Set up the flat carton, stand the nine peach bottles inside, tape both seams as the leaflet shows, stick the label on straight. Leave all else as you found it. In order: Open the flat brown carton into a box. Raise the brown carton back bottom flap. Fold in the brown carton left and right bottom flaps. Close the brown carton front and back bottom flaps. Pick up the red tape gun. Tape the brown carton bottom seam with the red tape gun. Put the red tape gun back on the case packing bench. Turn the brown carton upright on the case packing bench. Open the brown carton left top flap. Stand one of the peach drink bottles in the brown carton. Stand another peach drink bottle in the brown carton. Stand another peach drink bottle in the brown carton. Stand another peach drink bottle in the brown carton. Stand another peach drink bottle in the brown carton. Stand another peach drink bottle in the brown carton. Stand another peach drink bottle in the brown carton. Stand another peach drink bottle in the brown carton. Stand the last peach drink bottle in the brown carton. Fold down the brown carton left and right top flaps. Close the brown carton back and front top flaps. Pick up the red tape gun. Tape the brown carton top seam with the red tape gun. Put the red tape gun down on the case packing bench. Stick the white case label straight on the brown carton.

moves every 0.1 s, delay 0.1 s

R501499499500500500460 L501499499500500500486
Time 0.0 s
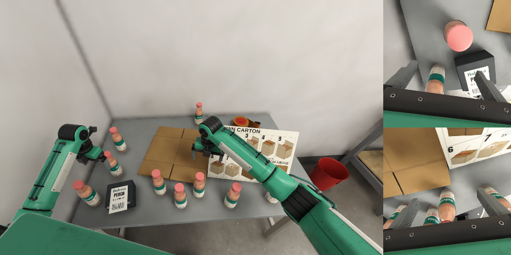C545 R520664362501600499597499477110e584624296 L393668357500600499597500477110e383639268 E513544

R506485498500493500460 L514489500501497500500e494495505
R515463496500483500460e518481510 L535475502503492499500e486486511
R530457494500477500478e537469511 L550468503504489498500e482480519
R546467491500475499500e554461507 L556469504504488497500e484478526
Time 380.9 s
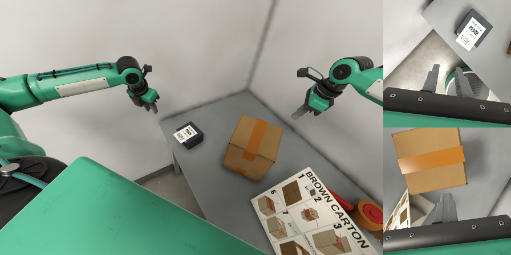C550 R600617360482598511550500586000e642559266 L459628381512598517588497453030e370569328 E526550

L508510495511531500500
R500499496 L508509495511531501500
L508510495512530501500
L507510496513529501500
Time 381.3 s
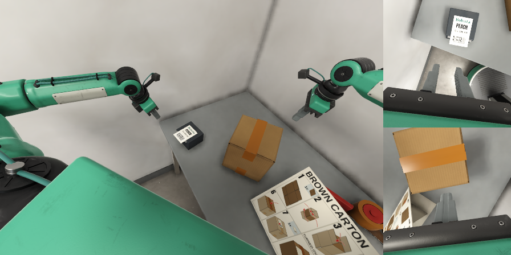C550 R600617358482598511551500586000e643559265 L462633379522595524557508418030e368569325 E526550

L508510496514530502500
L508510495515529502500
L507510495515529503500
L507509496516528504500
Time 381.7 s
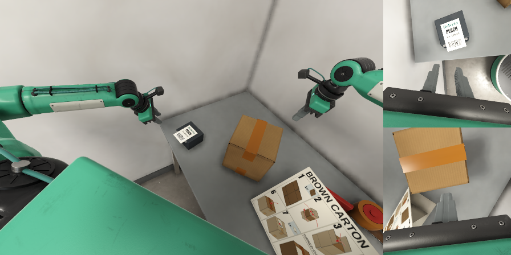C550 R600617358482598511551500586000e643559264 L465638378532589532515528405030e366568322 E526550

L507510496517528504500
L507511496517527504500
L506511497518526505500
L505511497519526506500
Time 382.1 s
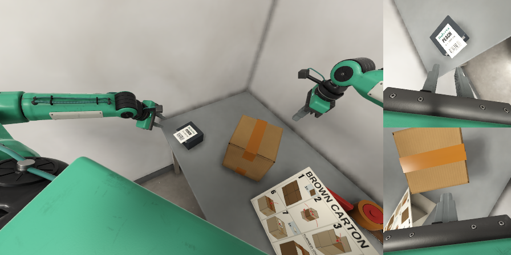C550 R601617358482598511551500586000e643559265 L468643377541583538474551418030e365568320 E526550

L504510498520525506500
L504511498520524506500
L504511498521524507500
L504511498521523507500
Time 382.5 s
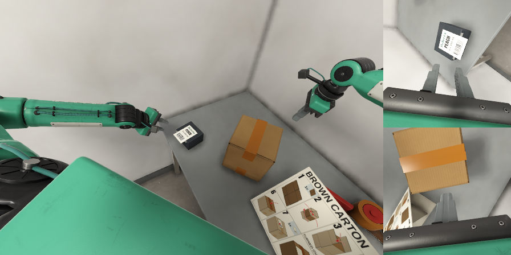C550 R601617358482598511551500586000e643559265 L470649377550575544442566453030e364569320 E526550

L503511498522522508500
L502511499523522508500
L502511499523521508500
L502511499524520509500
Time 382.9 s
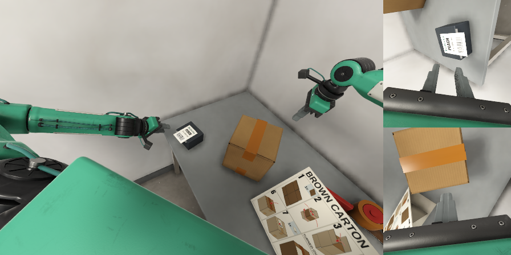C550 R601617358482598511551500586000e643559265 L471654376558565549425566500030e364571319 E526550

L502511500525519510500
L501511500525519510500
L501510500525518510500e503511501
L501510499526517510500
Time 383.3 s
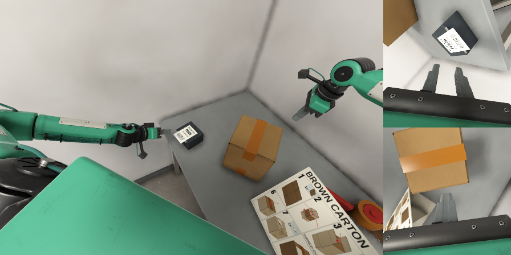C550 R601617358482598511551500586000e643559265 L472660377564556553423546545030e365576319 E526550

L501511499527516510500
L501512499527515511500
L501510500528514511500
L501510500528513511500
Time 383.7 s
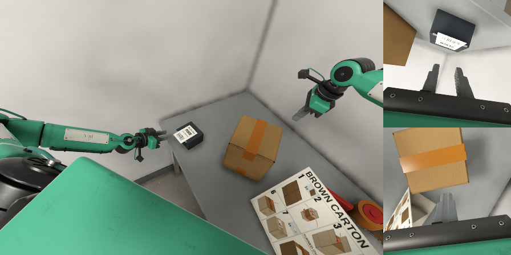C550 R601617358482598511551500586000e643559265 L472665377570544557434509574030e366582318 E526550

L501511499528512512500
L501510499528512512500
L501510500528511512500
L501511499529509512500
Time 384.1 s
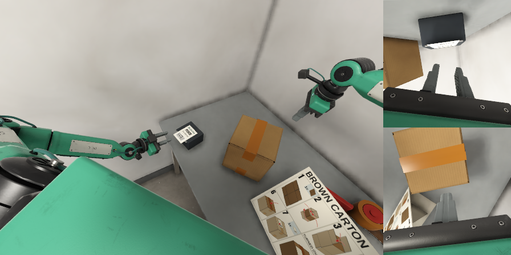C550 R601617358482598511551500586000e643559265 L472670377574532559452465580030e368589318 E526550

L501511499529508512500
L501511499529508512500
L501510499529506512500
L500511499529505512500
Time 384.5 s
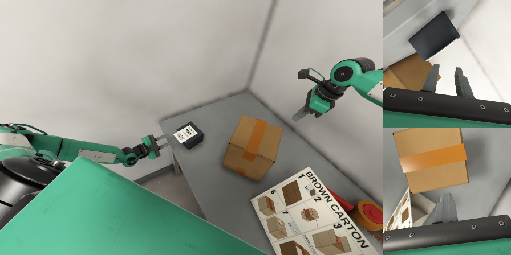C550 R601617358482598511551500586000e643559265 L473676377578519560472425560030e371597317 E526550

L500511499530504513500e511518501
L500510499530503513500
L500510499530502512500
L500511499528501512500
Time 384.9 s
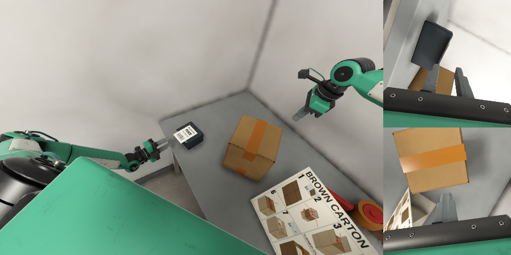C550 R601617358482598511551500586000e643559265 L473681377579506561491403521030e375605317 E526550

L501506499517501507500
L500501499505500502500
L500499499
hold
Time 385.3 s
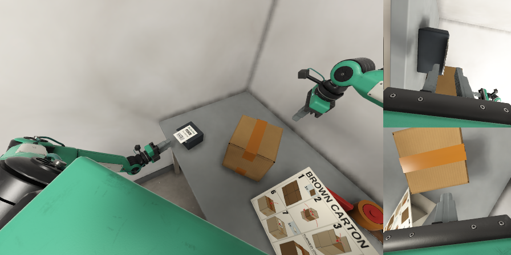C550 R600617358482598511551500586000e643559265 L473683377580500560500400500030e378610316 E526550

L502499500
L510498506
L518498513
L521499514
